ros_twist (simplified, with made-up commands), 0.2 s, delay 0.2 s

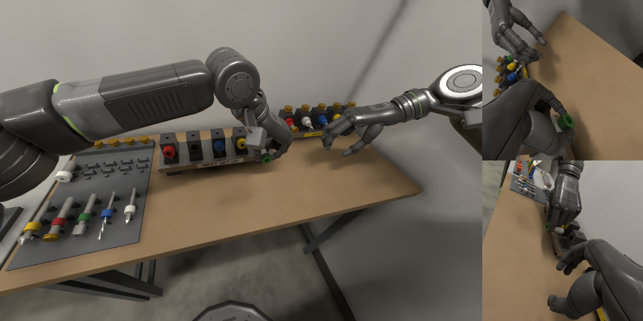R 457 -366 96, 0 27 -96, 44 86 25, 40, tips 15 19 125, 23 74 125, 6 75 125, -10 40 66, -21 39 60. L 480 -180 72, 15 2 -99, 3 100 3, 11, tips 15 -29 124, 15 -65 125, 7 -45 63, -10 -42 56, -22 -42 51. Base. Head -15 31. Camera 218 -26 361, 66 -22 -72, -24 -97 7

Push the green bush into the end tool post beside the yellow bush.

right_twist: {linear: {x: 0.000, y: 0.000, z: 0.000}, angular: {x: 0.00, y: 0.00, z: 0.00}}
right_gripper: {position: 0.040}
right_thumb: {thumb_x: 0.000, thumb_y: 0.000, thumb_z: 0.000}
right_index: {index_x: 0.000, index_y: 0.000, index_z: 0.000}
right_middle: {middle_x: 0.000, middle_y: 0.000, middle_z: 0.000}
right_ring: {ring_x: 0.000, ring_y: 0.000, ring_z: 0.000}
right_little: {little_x: 0.000, little_y: 0.000, little_z: 0.000}
left_twist: {linear: {x: 0.037, y: -0.007, z: -0.002}, angular: {x: 0.00, y: 0.00, z: 0.00}}
left_gripper: {position: 0.000}
left_thumb: {thumb_x: 0.000, thumb_y: 0.000, thumb_z: 0.000}
left_index: {index_x: 0.000, index_y: 0.000, index_z: 0.000}
left_middle: {middle_x: 0.000, middle_y: 0.000, middle_z: 0.000}
left_ring: {ring_x: 0.000, ring_y: 0.000, ring_z: 0.000}
left_little: {little_x: 0.000, little_y: 0.000, little_z: 0.000}
cmd_vel: {linear: {x: 0.000, y: 0.000}, angular: {z: 0.00}}
head: {pan: 0.00, tilt: 0.00}
